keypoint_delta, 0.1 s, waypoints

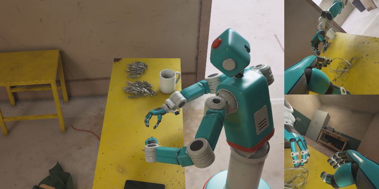R 9 1258 1258, -35 72 -60, -89 -46 -4, 22, tips 10 15 82, 14 46 82, 3 47 83, -8 47 81, -18 49 72. L 21 1295 1159, 4 95 31, 5 31 -95, 63, tips 10 7 81, 14 -68 83, 3 -70 82, -8 -71 80, -19 -68 68. Camera 1857, -2 65 76, 100 2 0

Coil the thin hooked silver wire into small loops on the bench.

R499501500503499499503500499t500500500m500500500r500500500l500500500 L516505501485500507483496505t500500500i500499499m500500500r500500500l501500499
